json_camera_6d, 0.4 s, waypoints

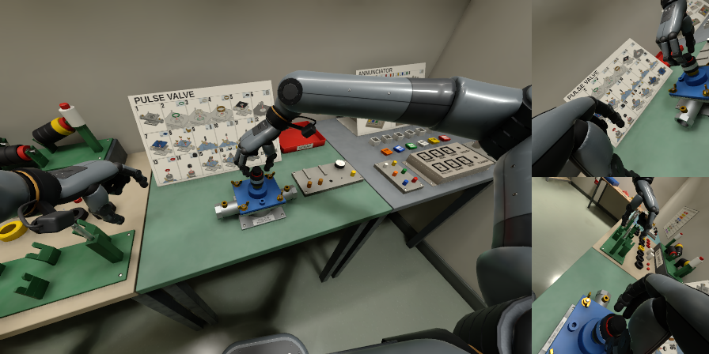R -24 -23 523, 1 69 73, -98 15 -12, 38, tips 16 20 123, 26 74 125, 6 74 124, -13 40 67. L -290 47 399, 3 56 83, -10 83 -55, 46, tips 17 -4 124, 27 -89 125, 6 -44 75, -13 -40 66. Base. Head -8 45. Camera 535, 0 -71 -71
{"right": {"position": [-0.024, -0.023, 0.523], "rotation": [0.196, 0.711, -0.676, -0.981, 0.151, -0.125], "gripper": 0.038, "thumb": [0.016, 0.020, 0.123], "index": [0.026, 0.074, 0.125], "middle": [0.006, 0.074, 0.124], "ring": [-0.013, 0.040, 0.067]}, "left": {"position": [-0.290, 0.047, 0.399], "rotation": [0.994, 0.070, -0.078, -0.102, 0.828, -0.551], "gripper": 0.046, "thumb": [0.017, -0.004, 0.124], "index": [0.027, -0.089, 0.125], "middle": [0.006, -0.044, 0.075], "ring": [-0.013, -0.040, 0.066]}, "base": [0.000, 0.000, 0.000], "head": [-0.139, 0.785]}

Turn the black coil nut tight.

{"right": {"position": [-0.026, -0.022, 0.522], "rotation": [0.670, 0.533, -0.517, -0.742, 0.491, -0.456], "gripper": 0.037, "thumb": [0.016, 0.020, 0.123], "index": [0.026, 0.073, 0.124], "middle": [0.006, 0.074, 0.124], "ring": [-0.013, 0.040, 0.066]}, "left": {"position": [-0.291, 0.047, 0.400], "rotation": [0.994, 0.070, -0.079, -0.102, 0.828, -0.552], "gripper": 0.046, "thumb": [0.017, -0.003, 0.124], "index": [0.028, -0.089, 0.125], "middle": [0.006, -0.044, 0.075], "ring": [-0.013, -0.040, 0.066]}, "base": [0.000, 0.000, 0.000], "head": [-0.140, 0.785]}
